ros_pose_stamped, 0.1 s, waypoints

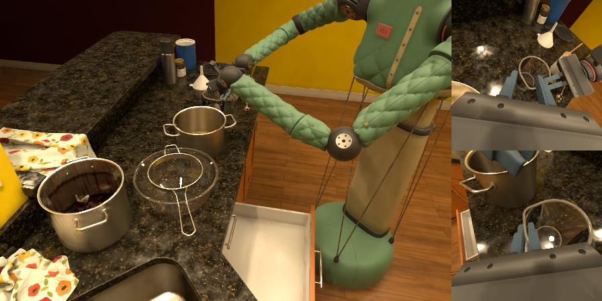R 555 -527 1022, 75 29 -59, 43 -90 10, 8. L 624 -503 1107, -10 -80 -59, -99 5 9, 38. Camera 1317 665 1799, -43 -66 -61, -84 54 0
right_pose: {position: {x: 0.5550, y: -0.5270, z: 1.0219}, orientation: {x: -0.865, y: -0.221, z: -0.448, w: 0.055}}
right_gripper: {position: 0.0082}
left_pose: {position: {x: 0.6238, y: -0.5035, z: 1.1065}, orientation: {x: 0.630, y: -0.631, z: 0.280, w: 0.355}}
left_gripper: {position: 0.0380}

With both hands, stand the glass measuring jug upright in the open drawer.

right_pose: {position: {x: 0.5547, y: -0.5267, z: 1.0213}, orientation: {x: -0.865, y: -0.220, z: -0.448, w: 0.056}}
right_gripper: {position: 0.0000}
left_pose: {position: {x: 0.6268, y: -0.5307, z: 1.0835}, orientation: {x: 0.656, y: -0.604, z: 0.306, w: 0.333}}
